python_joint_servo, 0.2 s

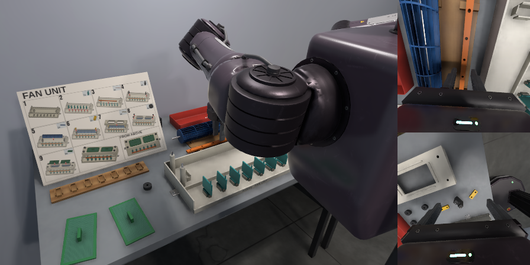R joints 122 53 -133 101 -70 15 -133, 484 -318 130, 0 0 -100, -100 5 0, 110. L joints 97 -2 -130 53 -60 29 -109, 600 40 41, 0 0 -100, -98 -18 0, 34. Torso joints 700. Base. Camera -198 417 569, 81 -30 -51, -34 -94 1
right.servo_j([2.125, 0.923, -2.322, 1.762, -1.221, 0.259, -2.325])
right.gripper.move(0.110)
left.servo_j([1.688, -0.043, -2.269, 0.923, -1.043, 0.498, -1.898])
left.gripper.move(0.034)
torso.move(0.700)
base.move(0.000, 0.000, 0.000)

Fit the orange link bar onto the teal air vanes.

right.servo_j([2.125, 0.922, -2.322, 1.762, -1.222, 0.260, -2.325])
left.servo_j([1.654, -0.055, -2.259, 0.880, -1.052, 0.487, -1.922])
